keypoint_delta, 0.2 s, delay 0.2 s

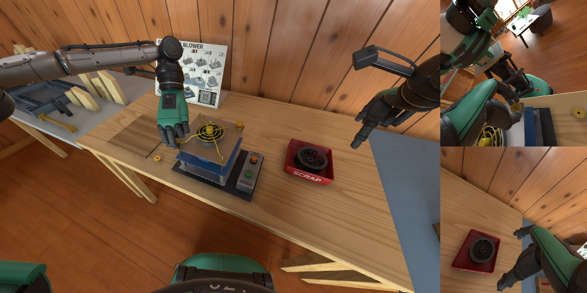R 348 253 272, 0 100 0, 63 0 78, 96, tips 15 -12 123, 23 106 124, 6 106 126, -10 40 66, -22 39 60. L -137 314 302, 1 100 1, -3 -1 100, 18, tips 15 -31 124, 24 -62 125, 6 -64 125, -10 -43 56, -22 -42 51. Base. Head 4 41. Camera 481, -1 75 66, 100 1 0

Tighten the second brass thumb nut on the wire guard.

R500500500t500500500i500500500m500501500r500500500l500500500 L501500500499500504500500495t501501500i500499500m500499500r500500500l500500500 B500500500
